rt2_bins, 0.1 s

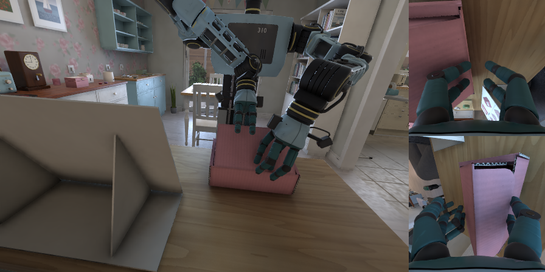R 456 -42 129, 57 -4 -82, -82 6 -57, 111, tips 19 -64 131, 19 63 131, -19 64 131, -19 -64 131. L 567 6 93, -2 -33 -94, 100 -8 1, 22, tips 19 21 131, 19 -17 129, -19 -21 131, -19 21 131. Base. Camera 958 -128 323, -92 -4 -38, -7 100 5

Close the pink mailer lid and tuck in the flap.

0 126 128 128 128 128 128 36 128 128 128 128 128 128 128 128 128 128 128 128 128 128 128 128 128 128 102 128 128 128 128 128 128 128 128 128 128 128 128 128 128 128
